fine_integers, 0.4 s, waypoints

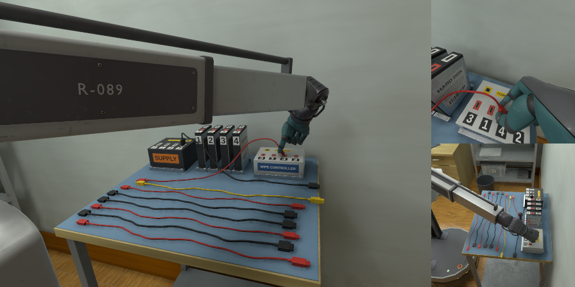R 816 -237 87, -11 43 -90, 98 -9 -16, 0, tips 13 37 122, 16 63 122, 7 32 71, -8 29 64, -17 31 57. Base. Camera 1 -329 386, 88 35 -31, 34 -94 -9
81643,-23739,8682,-20398,-18062,-2908,0,1344,3672,12162,1585,6315,12239,698,3227,7139,-794,2908,6425,-1725,3095,5712,0,0,0

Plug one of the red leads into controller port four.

81363,-25327,8882,-21201,-19099,-2500,42,1557,4464,11884,1704,5627,12135,689,3210,7135,-779,2898,6325,-1572,3109,5757,16,-4,3
